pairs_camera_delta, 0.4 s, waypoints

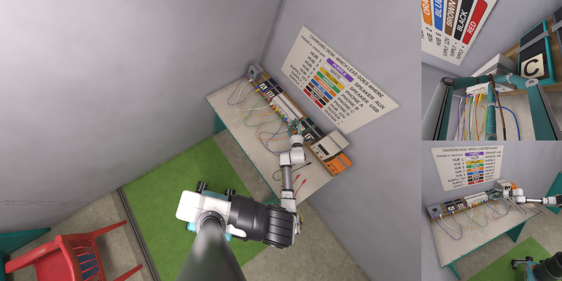R 577 -130 1159, 22 -79 58, -5 58 81, 6, tips 0 -10 198, 8 5 198, -8 4 199. Base. Camera 1142, 0 -36 -93

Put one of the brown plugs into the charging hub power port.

position x=-18 y=+12 z=-9 rotation rx=+0.7 ry=+3.7 rz=+9.7 grip=-6 thumb thumb_x=+0 thumb_y=+9 thumb_z=-4 index index_x=-13 index_y=-9 index_z=-6 middle middle_x=+14 middle_y=-8 middle_z=-6 | base forward=+0 left=+0 turn_left=+0.0
